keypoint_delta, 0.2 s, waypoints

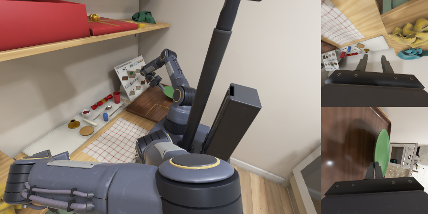R 93 628 1146, 77 62 -13, 61 -78 -10, 4. L -303 462 274, -39 72 58, -83 0 -56, 40. Base. Camera 1472, 6 58 81, 99 -11 0

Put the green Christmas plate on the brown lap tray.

R500520501503497498497503498 L500500499499501501499500501 B500500500
